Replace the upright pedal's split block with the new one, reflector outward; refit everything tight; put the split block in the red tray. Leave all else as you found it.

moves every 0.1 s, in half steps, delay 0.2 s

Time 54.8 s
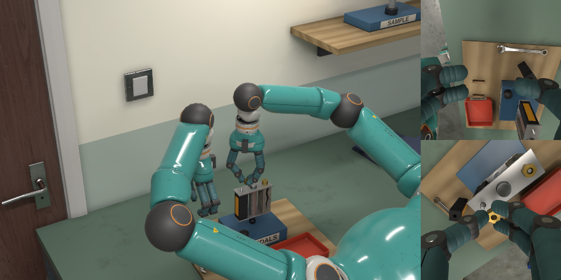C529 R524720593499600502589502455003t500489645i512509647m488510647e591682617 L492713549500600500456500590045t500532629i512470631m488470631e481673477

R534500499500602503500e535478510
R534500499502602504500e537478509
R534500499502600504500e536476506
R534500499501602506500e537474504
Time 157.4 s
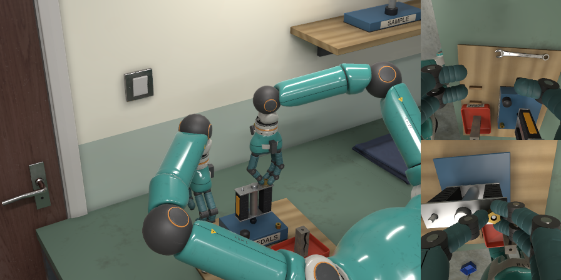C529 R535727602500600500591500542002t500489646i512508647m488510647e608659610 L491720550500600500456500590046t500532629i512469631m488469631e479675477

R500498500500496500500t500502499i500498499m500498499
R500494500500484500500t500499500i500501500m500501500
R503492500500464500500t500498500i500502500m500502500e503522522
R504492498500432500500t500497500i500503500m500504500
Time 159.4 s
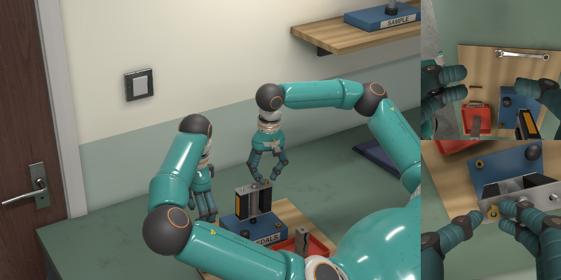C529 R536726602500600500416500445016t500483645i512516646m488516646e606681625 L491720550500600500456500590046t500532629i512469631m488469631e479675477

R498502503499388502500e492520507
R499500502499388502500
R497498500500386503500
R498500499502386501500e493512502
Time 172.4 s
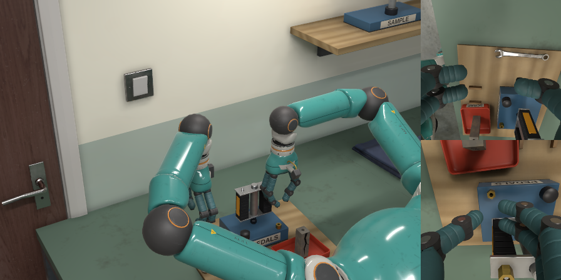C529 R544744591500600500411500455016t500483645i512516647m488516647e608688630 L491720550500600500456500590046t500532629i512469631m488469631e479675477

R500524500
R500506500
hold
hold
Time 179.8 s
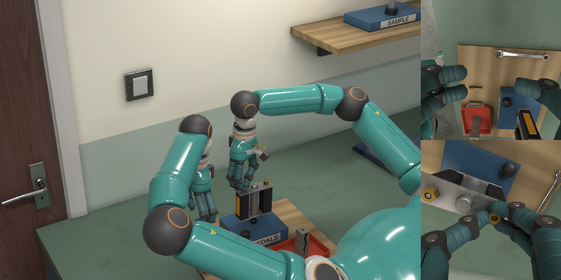C529 R520727594500600500419500441002t500490645i512508646m488511646e592677614 L491720550500600500456500590046t500532629i512469631m488469631e479675477

R498502499501624498500
R498502499500622500500e505474484
R498502499500622500500
R497502500500622497500e503476480
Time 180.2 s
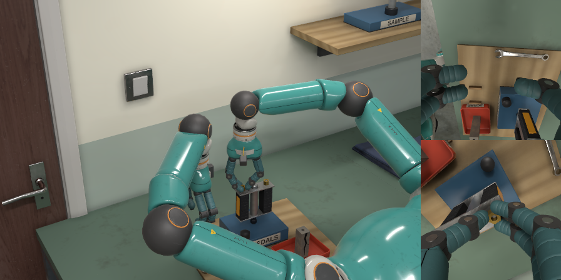C529 R520727593500600500404500527002t500490645i512508646m488511646e592672611 L491720550500600500456500590046t500532629i512469631m488469631e479675477

R497502500500622497500
R497502500501622498500
R499502502501622498500e502476476
R498502503501622498500
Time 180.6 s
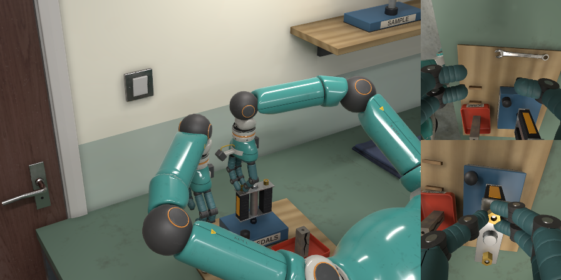C529 R520727593500600500460500592002t500490645i512507646m488510646e593667606 L491720550500600500456500590046t500532629i512469631m488469631e479675477

R498502503500620500500
R498502503500614500500e500492490
R499502504498596499500e498504503
R500502503500572497500e496516515
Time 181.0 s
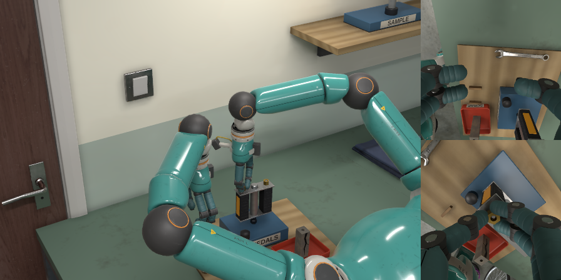C529 R519727593500600500554500584002t500489645i512507646m488510646e593663602 L491720550500600500456500590046t500532629i512469631m488469631e479675477

R500502503501540498500
R500502503500516500500
hold
hold
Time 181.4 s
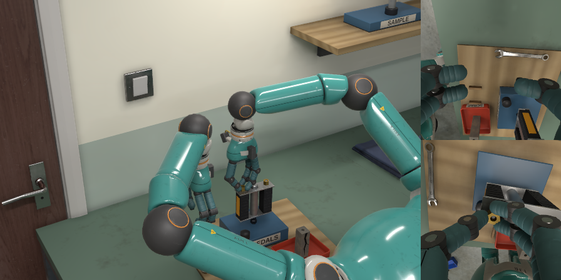C529 R519727593500600500579500561002t500489645i512507646m488510646e592665604 L491720550500600500456500590046t500532629i512469631m488469631e479675477

R500500500t500507498i500497499m500495499
R502498501500496500500t500502499i500499499m500498499
R502496501500482500500t500499500i500501500m500501500
R503496500500462500500t500498500i500502500m500502500
R503494500500432500500t500497500i500503500m500504500
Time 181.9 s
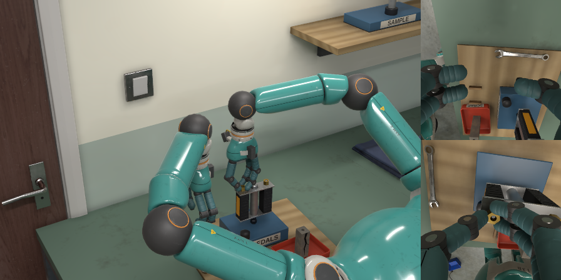C529 R519727593500600500577500564004t500488646i512508646m488510646e593665604 L491720550500600500456500590046t500532629i512469631m488469631e479675477

R503496500499404502500t500497500i500504500m500505500
R503498500499390502500t500497499
R503500500502388501500m500501500e498518516
R503500500502388501500t500499499i500502500
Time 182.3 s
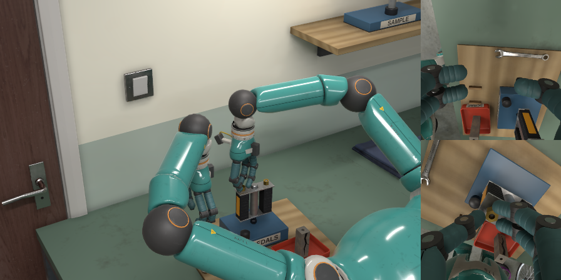C529 R519726593500600500524500597012t500484646i512511646m488515646e592670609 L491720550500600500456500590046t500532629i512469631m488469631e479675477

R501498498499386502500i500503500m500500499e499518514
R502502501499386502500m500501500
R502500501499388502500t500500501i500503501
R502500501500388500500e496522512
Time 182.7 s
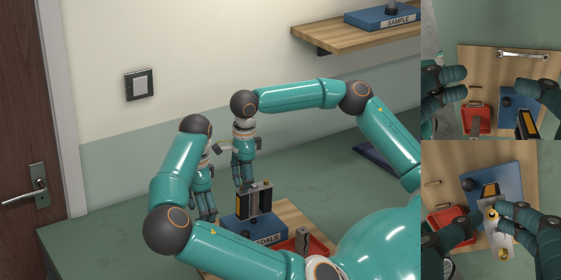C529 R520726593500600500454500589014t500483645i512514646m488515646e592674612 L491720550500600500456500590046t500532629i512469631m488469631e479675477

R502500501500388500500
R500500500502386501500i500501500e497516508
R499500502500386503500
R499500502499388502500e494518508
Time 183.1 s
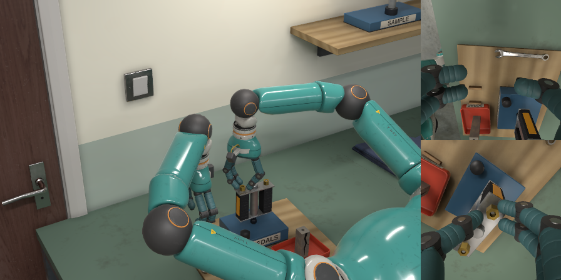C529 R520726594500600500404500527016t500483646i512516647m488516646e591678614 L491720550500600500456500590046t500532629i512469631m488469631e479675477

R500502503500388500500
R499500502500388500500e492516504
R499500502500388500500
R499500502500388503500
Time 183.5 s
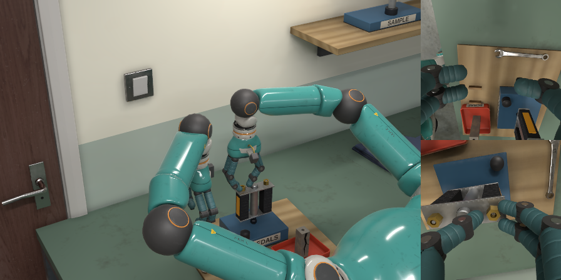C529 R520726594500600500416500446016t500483646i512516647m488516646e589682616 L491720550500600500456500590046t500532629i512469631m488469631e479675477

R499502502500388503500e493516505
R497500500502388501500
R498498499500386500500e493510499
R498500499500386500500
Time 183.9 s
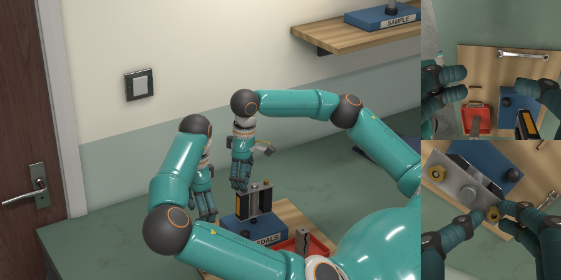C529 R519726594500600500492500400016t500483646i512516647m488516646e588686617 L491720550500600500456500590046t500532629i512469631m488469631e479675477

R498500499499388502500e497506500
R498502499499388502500e500494497
R497500500500392503500t500505500i500496500m500497501
R498504499502412501500i500495500m500496501
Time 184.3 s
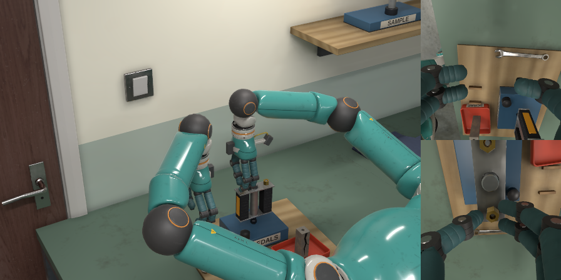C529 R519726594500600499560499420016t500483646i512516647m488516646e587687617 L491720550500600500456500590046t500532629i512469631m488469631e479675477

R498510499500438500500t500506500e494510501
R497506500500468500500t500503500i500495500m500494500
Rt500500499i500495500m500494500
Ri500495500m500499499
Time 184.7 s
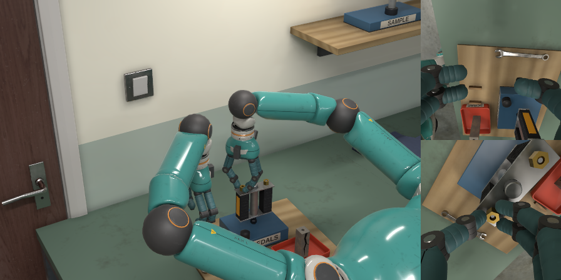C529 R519727594500600500594500466007t500488646i512512647m488513647e587689617 L491720550500600500456500590046t500532629i512469631m488469631e479676477

Rt500499500i500494500
Rt500502499i500499499m500496498
Rt500506498i500497498m500493498
Ri500497497m500492498
R500500500500502500500t500506498i500495498
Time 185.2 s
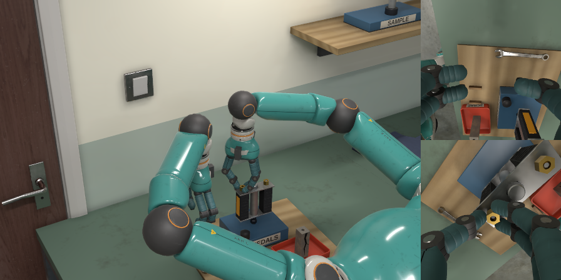C529 R519727594500600500594500467004t500488645i512509646m488510647e587688617 L491720550500600500456500590046t500532629i512469631m488469631e479676477

R500500500500518500500m500492497
R500500503500542500500
R500500503500574500500
R502500504501600498500e507484498
R502500504501614498500t500506497i500495498m500492497
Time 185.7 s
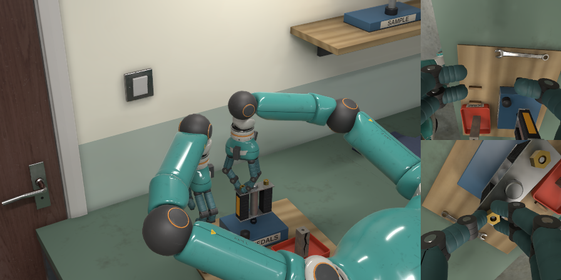C529 R519727594500600500580500440003t500489645i512508646m488510647e587688617 L491720550500600500456500590046t500532629i512469631m488469631e479676477

R503500502500616500500t500507497m500491497e510478497
R503500502500616500500t500508497i500494497m500490496
R503500502498618499500
R503500502500618497500e507482495
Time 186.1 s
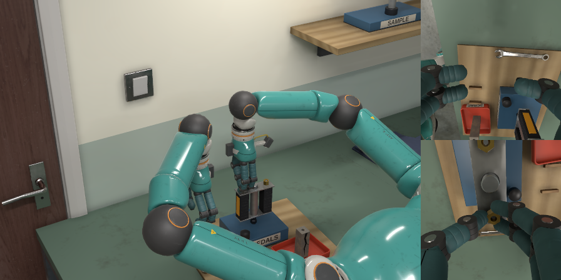C529 R519727594500600500520500402003t500489645i512508647m488510647e589684616 L491720550500600500456500590046t500532629i512469631m488469631e479675477

R503500500500616497500
R503500500501616498500
R503500500500618500500e509476492
R503500500500616500500
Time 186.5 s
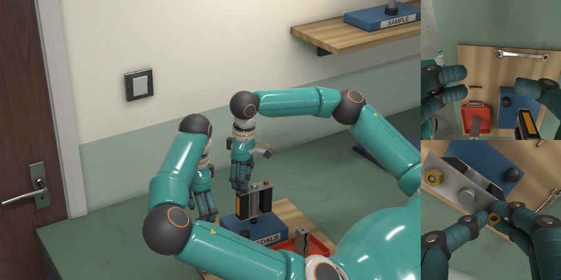C529 R520727594500600500439500421002t500489645i512508646m488510647e590681616 L491720550500600500456500590046t500532629i512469631m488469631e479675477

R501500498500618497500
R501500498500616497500e504480488
R501500498501616498500
R501500498500616500500e507474485
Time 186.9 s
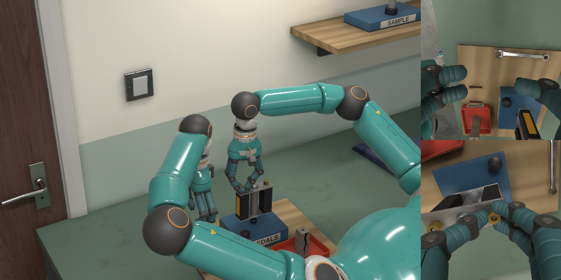C529 R520727594500600500400500505002t500489645i512508646m488509647e591676613 L491720550500600500456500590046t500532629i512469631m488469631e479675477

R500500497500618500500
R498500499500618497500
R498500499500616497500e502476481
R498502499500616500500
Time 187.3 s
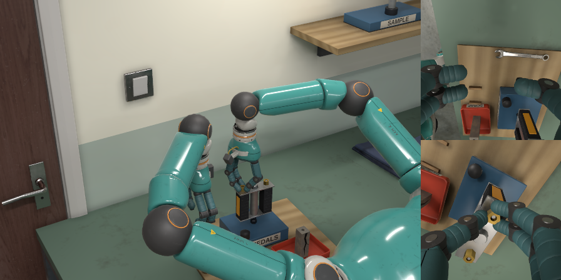C529 R520727593500600500439500579002t500489645i512508646m488509647e592672610 L491720550500600500456500590046t500532629i512469631m488469631e479676477

R498500499500618500500
R499500502498616499500t500506497i500496499m500492497
R497500500500616497500t500507497i500495499m500491497e497494490
R497500500501618498500t500508496m500491496e497502498
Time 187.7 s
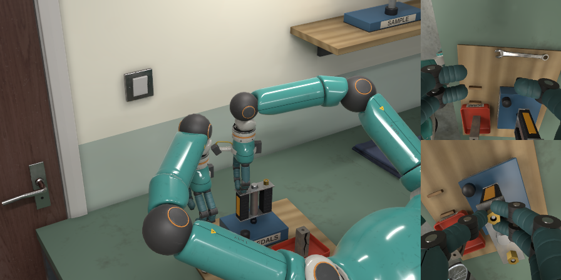C529 R519727593500600500519500598002t500489645i512508646m488509647e593667607 L491720550500600500456500590046t500532629i512469631m488469631e479675477

R499500502501614498500i500495498
R499502502500594500500
R499500502500568500500t500507497i500497499m500492497
R499500502500536500500t500506498i500498499m500493497
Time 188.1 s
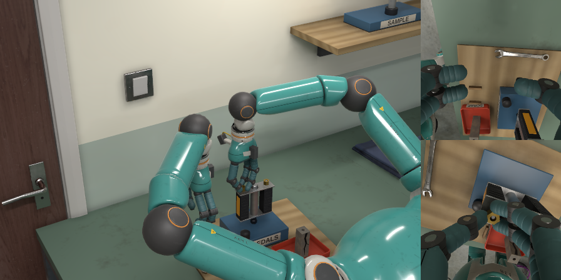C529 R519727593500600500584500555002t500489645i512507646m488509647e592666605 L491720550500600500456500590046t500532629i512469631m488469631e479675477

hold
hold
Rt500504498i500498499m500495498
R500498500500498500500t500501500i500499500m500498500
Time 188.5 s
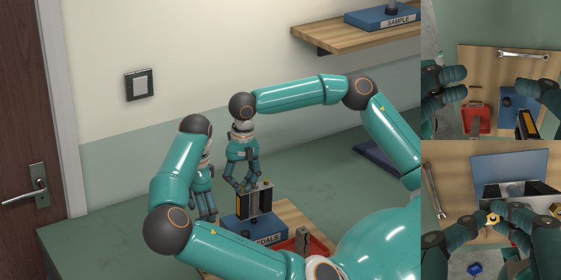C529 R519727594500600500591500541003t500489645i512508646m488509647e592666605 L491720550500600500456500590046t500532629i512469631m488469631e479675477

R501494498500484500500t500499500i500501500m500501500e503498500
R503492500500464500500t500498500i500502500m500502500
R503492500500432500500t500497500i500503500m500503500
R503494500499404502500t500496499i500504499m500504499e500514516
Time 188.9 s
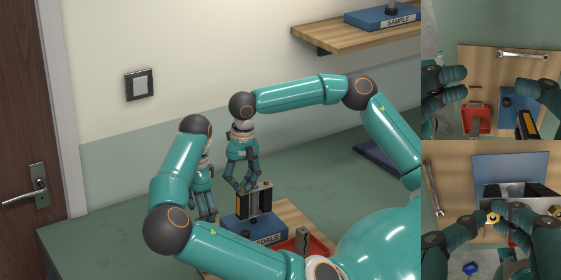C529 R519727593500600500585500552006t500487646i512510647m488510647e593666605 L491720550500600500456500590046t500532629i512469631m488469631e479675477

R503498500499390502500t500495499i500507499m500506499
R503500500500386500500t500497500
R503502500500388500500t500499500i500504500m500503500e498520516
R502500501500388503500
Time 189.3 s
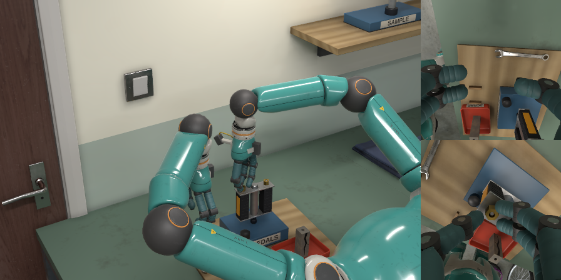C529 R520726593500600500516500599017t500482645i512516646m488516646e592670609 L491720550500600500456500590046t500532629i512469631m488469631e479675477

R503500500500386503500t500501500
R503500500500386500500e494522513
R502500501500388500500
R500500500499386502500e495516509
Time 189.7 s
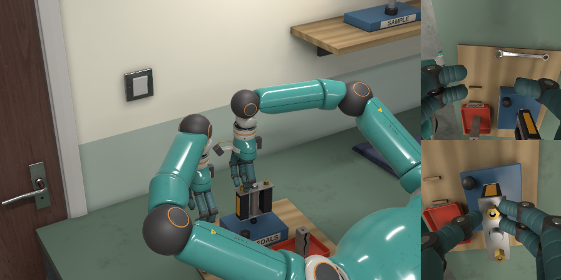C529 R520726593500600500446500584017t500483645i512517646m488516646e592674612 L491720550500600500456500590046t500532629i512469631m488469631e479675477

R500500503500388500500
R500500503502386501500
R499500502499388502500e495520509
R499500502499386502500
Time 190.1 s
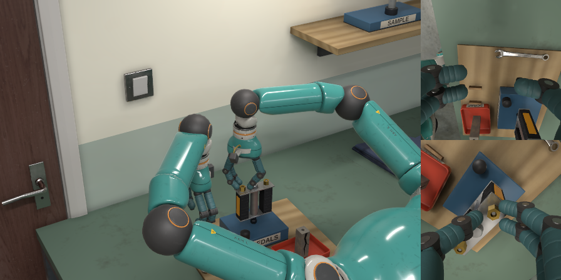C529 R520726594500600500400500507017t500483645i512517646m488516646e591679615 L491720550500600500456500590046t500532629i512469631m488469631e479675477

R500500500502386501500
R499500502502388501500e493516505
R499500502500388500500
R499500502500386500500
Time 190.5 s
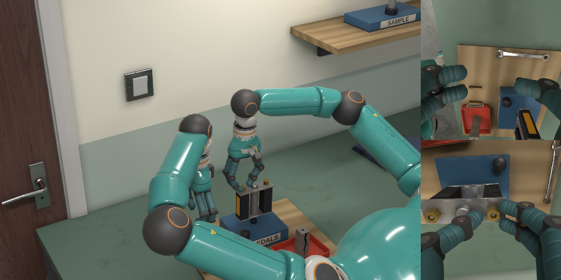C529 R520726594500600500421500439017t500483645i512517646m488516646e589683616 L491720550500600500456500590046t500532629i512469631m488469631e479675477

R499502502500388500500e495516503
R497500500499388502500
R498500499499386502500e498512503
R498500499500386503500
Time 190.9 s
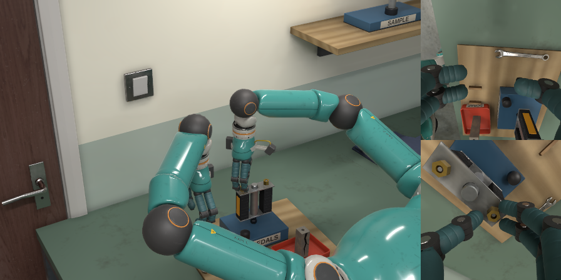C529 R520726594500600500492500400017t500483645i512517646m488516646e588686617 L491720550500600500456500590046t500532629i512469631m488469631e479675477

R498500499502386501500e500496497
R498502499502392501500t500503500i500497500m500496500
R497504500500412500500t500504500i500496500e498502499
R497510500500438500500m500496500
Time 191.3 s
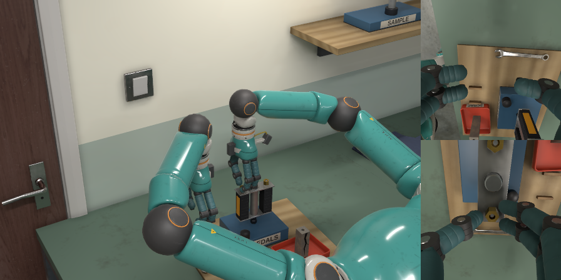C529 R519726594500600500573500432014t500484645i512516646m488515646e587687617 L491720550500600500456500590046t500532629i512469631m488469631e479675477

R497506500500468500500t500504500i500496500m500495500
R500502500t500504500i500496500
Rt500504500i500496500m500495500
Rt500499500i500496500m500495500
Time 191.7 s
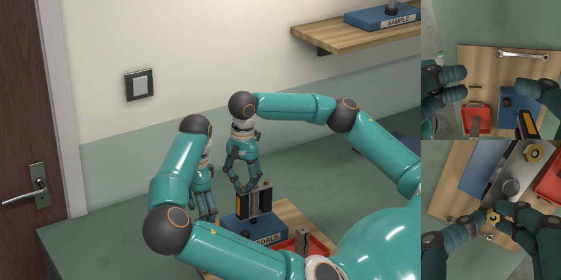C529 R519727594500600500586500448007t500488645i512512646m488512647e587688617 L491720550500600500456500590046t500532629i512469631m488469631e479675477

Ri500496501m500494500
Ri500501500m500493499
Rt500505498i500499499m500497498
Rt500510497i500497498m500496497
Ri500495498m500494497
R499500502500502500500t500507498i500496498m500494497
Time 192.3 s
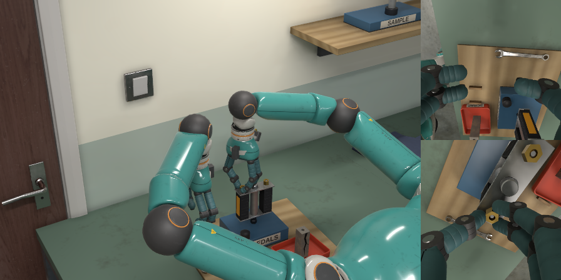C529 R519727594500600500585500448004t500488645i512509646m488509647e587688617 L491720550500600500456500590046t500532629i512469631m488469631e479675477

R502500501500518500500m500493497
R502500501500542500500t500505498
R503500502500578500500e507488501
R503500502500606500500
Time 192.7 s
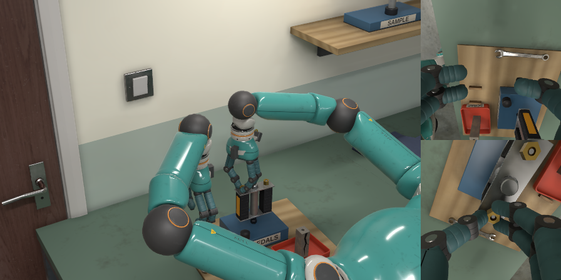C529 R519727594500600500577500436003t500489645i512509646m488509647e587688617 L491720550500600500456500590046t500532629i512469631m488469631e479675477

R503500502501618498500e510482497
R504500501500620497500t500507497i500495498m500492497
R504500501500622497500t500508496e508482496
R504500501500622500500i500494498
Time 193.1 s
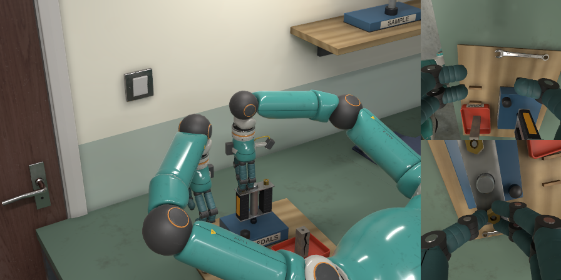C529 R519727594500600500494500400003t500489645i512509646m488509647e589685617 L491720550500600500456500590046t500532629i512469631m488469631e479675477

R506500499500620500500m500491497e511478496
R504500498498622499500m500491496
R504500498500622497500e509478492
R502500497500622497500
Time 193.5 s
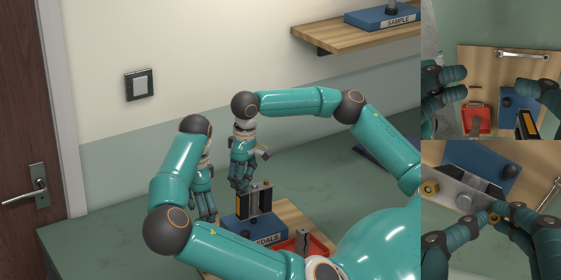C529 R520727594500600500426500433003t500490645i512509646m488510647e591681616 L491720550500600500456500590046t500532629i512469631m488469631e479676477

R502500497501620498500e507474488
R502500497501622498500
R500500497501622498500
R500500497498620499500e504476485
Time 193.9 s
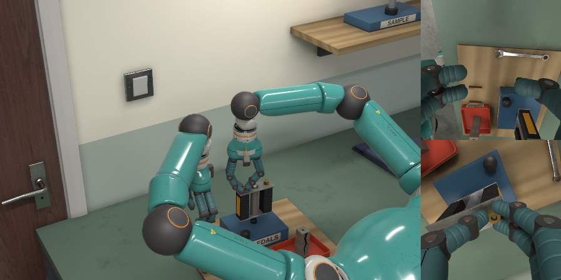C529 R520727594500600500401500516002t500490645i512509646m488509647e592676613 L491720550500600500456500590046t500532629i512469631m488469631e479675477

R500500497500622500500
R498500499500622500500
R498500499500622497500e502476478
R498500499500620497500
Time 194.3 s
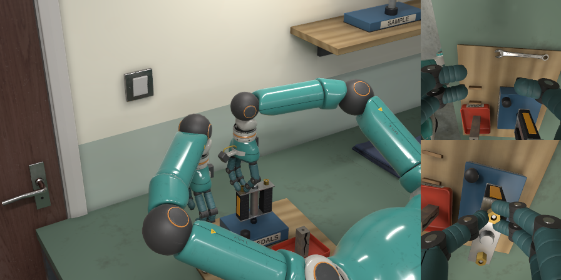C529 R520727593500600500450500587002t500490645i512509646m488509646e593671610 L491720550500600500456500590046t500532629i512469631m488469631e479675477

R497500500501622498500
R497500500500622500500e503476477
R497500500500622500500
R499500502501616498500t500508497m500493498
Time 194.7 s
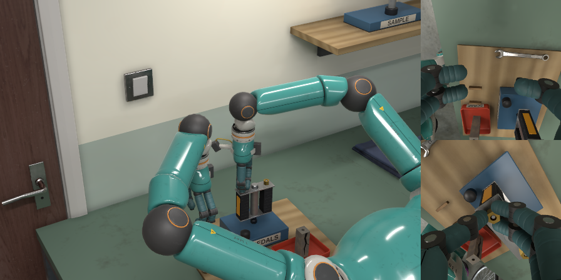C529 R519727593500600500547500589002t500489645i512508646m488509646e593666605 L491720550500600500456500590046t500532629i512469631m488469631e479675477

R499500502501596498500
R499500502500570500500e500498497
R499500502500538500500t500507497i500496498m500494498
Rt500506498i500497499m500495498
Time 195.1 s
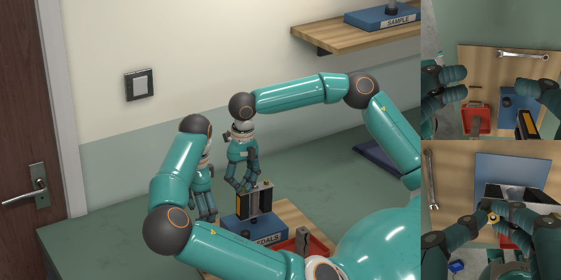C529 R519727593500600500590500544002t500489645i512508646m488509647e593663602 L491720550500600500456500590046t500532629i512469631m488469631e479675477

R500502500500502500500
hold
hold
R500500500t500505498m500496499
R500498500500498500500t500502499i500499499m500499499
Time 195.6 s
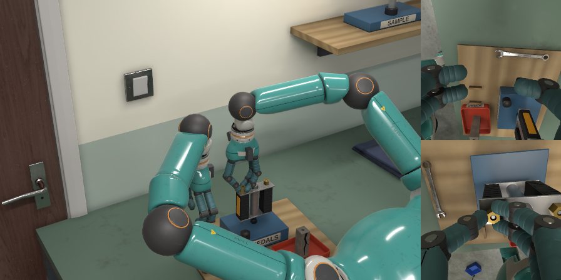C529 R519727593500600500591500542003t500489645i512509646m488509647e593664602 L491720550500600500456500590046t500532629i512469631m488469631e479675477

R500494500500484500500t500499500i500501500m500501500
R503492500500464500500t500498500i500502500m500502500
R503492500499432502500t500497500i500503500m500503500
R503494500499404502500t500496500i500504500m500504500
R503498500500390500500t500495500i500505500m500507500
